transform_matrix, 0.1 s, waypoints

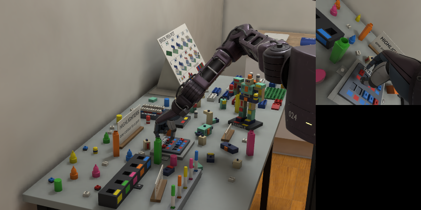R 273 -484 829, -3 3 -100, 72 -70 -4, 15, tips 13 20 104, 12 60 105, 5 36 62, -8 34 53, -18 32 48. Base. Camera 939 886 1519, -40 -85 -35, -91 42 1
matrix: 0.698 0.715 -0.031 0.273 0.716 -0.697 0.031 -0.484 0.000 -0.044 -0.999 0.829; gripper: 0.015; thumb: 0.013 0.020 0.104; index: 0.012 0.060 0.105; middle: 0.005 0.036 0.062; ring: -0.008 0.034 0.053; little: -0.018 0.032 0.048
base: 0.000 0.000 0.000

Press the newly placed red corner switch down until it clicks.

matrix: 0.711 0.697 -0.094 0.266 0.704 -0.703 0.101 -0.474 0.004 -0.138 -0.990 0.831; index: 0.012 0.059 0.105; ring: -0.008 0.034 0.055; little: -0.017 0.032 0.049
